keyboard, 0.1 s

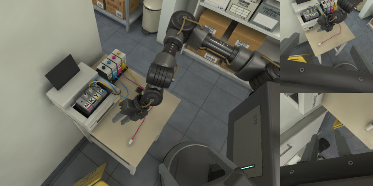R -59 754 276, -64 72 -26, 74 67 4, 34. L 121 413 61, -34 61 72, 93 14 33, 110. Camera 902, 3 88 48, 100 -4 0

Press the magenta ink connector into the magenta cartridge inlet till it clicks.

R> d13 f14 s8 k7 e3 l5
